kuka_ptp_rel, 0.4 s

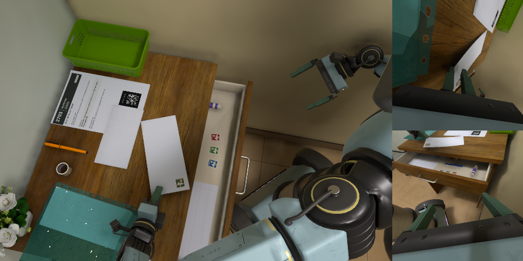R joints -14 28 -15 117 -114 61 -63, 301 -109 174, 23 77 -60, 97 -24 7, 110. L joints 53 81 -125 83 -144 -44 109, 286 455 133, 56 -61 -56, 38 -41 83, 16. Torso joints 338. Camera 105 430 1059, 29 -18 -94, -55 -83 -1

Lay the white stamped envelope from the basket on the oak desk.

L: PTP_REL {A1 -1.82, A2 1.91, A3 -0.77, A4 -2.61, A5 -0.65, A6 -4.60, A7 -0.49}
